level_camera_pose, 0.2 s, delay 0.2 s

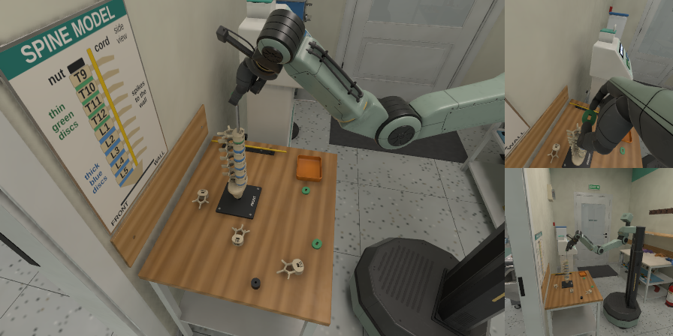R -46 384 653, -46 88 7, 22 4 97, 17, tips 22 31 129, 23 81 131, 8 53 81, -13 50 72. Base. Camera 825, -1 71 71, 100 1 0
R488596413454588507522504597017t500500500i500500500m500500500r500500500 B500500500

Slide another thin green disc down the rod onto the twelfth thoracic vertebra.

R489599413454588506522506597002t500504499i500497499r500500501
